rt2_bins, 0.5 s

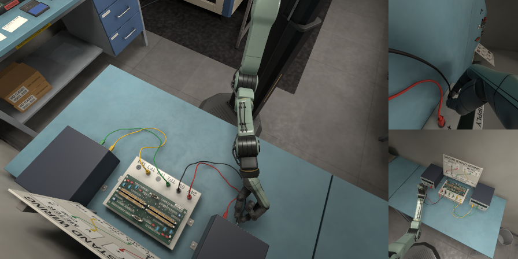R 529 590 48, 77 35 -54, -49 86 -15, 0, tips 21 43 148, 21 70 150, 8 54 77, -14 51 68. Base. Camera 716 510 816, -26 -36 -90, -86 51 4

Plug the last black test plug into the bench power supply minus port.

0 133 131 129 129 127 126 255 128 128 128 128 128 128 128 127 129 128 128 129 128 128 128
